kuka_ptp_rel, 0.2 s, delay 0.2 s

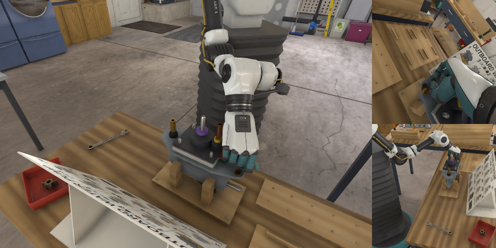R joints 26 -1 81 -9 -71 13, 583 -246 169, 0 0 -100, 97 -23 0, 2, tips 18 34 106, 19 58 108, 7 43 65, -10 41 59, -21 40 53. Torso joints 450. Base. Camera 891 -458 562, -77 18 -61, 21 98 1

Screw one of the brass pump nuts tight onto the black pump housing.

PTP_REL {A1 0.01, A2 0.09, A3 0.18, A4 0.28, A5 -0.17, A6 -0.27}
GRIP(0.2)
